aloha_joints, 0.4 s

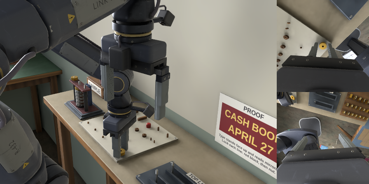R joints -5 -24 1 103 -20 102 3, 232 -307 300, 0 0 -100, 0 -100 0, 110. L joints -34 55 11 86 -29 58 -17, 417 -109 17, 0 0 -100, -98 -21 0, 34. Torso joints 489. Camera -198 -657 567, 72 56 -41, 62 -79 0
[-0.595, 0.959, 0.200, 1.496, -0.510, 1.008, -0.290, 0.31, -0.091, -0.411, 0.023, 1.802, -0.346, 1.779, 0.046, 1.00, 0.489]

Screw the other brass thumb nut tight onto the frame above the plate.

[-0.595, 0.960, 0.201, 1.494, -0.509, 1.011, -0.290, 0.00, -0.091, -0.411, 0.023, 1.802, -0.346, 1.779, 0.046, 1.00, 0.489]
